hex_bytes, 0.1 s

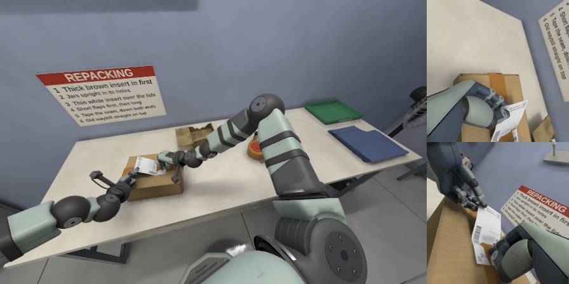R -231 535 362, -45 89 4, -78 -41 48, 0, tips 17 37 67, 15 39 104, 5 37 62, -8 34 56. L -316 499 319, 30 15 94, 64 -76 -8, 0, tips 13 -32 104, 19 -45 105, 4 -42 104, -8 -37 46. Base. Head -30 46. Camera 648, 0 72 69, 100 0 0

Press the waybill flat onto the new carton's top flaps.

800800800800800800FFF800800800800800800800800800800800800800800800800800800EC880082E8008007D68008007C2800800800800800800800800800
